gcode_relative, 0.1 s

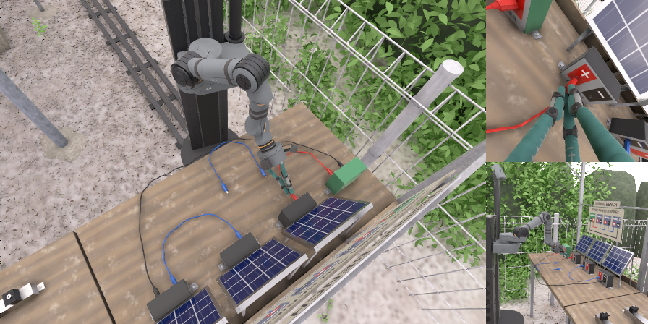R 642 156 53, 73 25 -64, 60 22 77, 8. Base. Camera 964 -211 1093, -43 20 -88, 34 94 4

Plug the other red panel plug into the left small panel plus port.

G91 G1 X3.8 Y1.5 Z-0.3 A0.2 B-0.4 C0.1 S0.0
